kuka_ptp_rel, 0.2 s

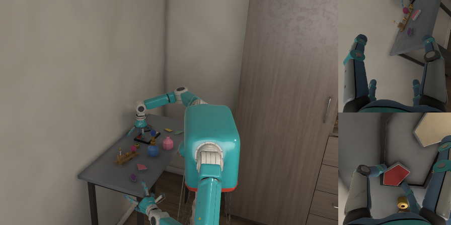R joints 36 81 -46 91 85 -76 -100, 423 -523 32, 0 0 -100, -45 89 0, 47, tips 0 -30 123, 96 0 109, 0 30 123, -95 0 109. L joints 4 64 -47 124 25 13 89, 345 167 74, 53 -84 -7, -82 -50 -28, 126, tips 0 73 123, 73 0 123, 0 -73 123, -73 0 123. Torso joints 392. Base. Camera 172 1425 1098, 3 -91 -41, -100 -4 2

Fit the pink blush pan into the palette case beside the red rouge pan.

R: PTP_REL {A1 0.69, A2 1.56, A3 0.93, A4 2.00, A5 0.74, A6 -1.36, A7 2.58}
R: GRIP(46.9)
